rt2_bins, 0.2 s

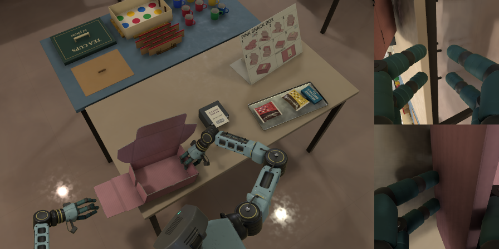R 478 -193 788, -1 55 -84, -1 84 55, 5, tips 19 -4 126, 19 17 128, -19 19 128, -19 -2 128. L 487 278 795, 1 -89 -47, 0 47 -89, 21, tips 18 19 131, 19 -19 131, -19 -19 131, -19 19 131. Base. Camera -121 79 2224, 47 -22 -85, -46 -89 -2

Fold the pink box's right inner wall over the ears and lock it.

0 128 128 128 128 128 128 255 128 128 128 128 128 128 128 128 128 128 128 128 126 124 131 128 128 129 211 128 126 128 128 130 128 128 130 128 128 126 128 128 128 128
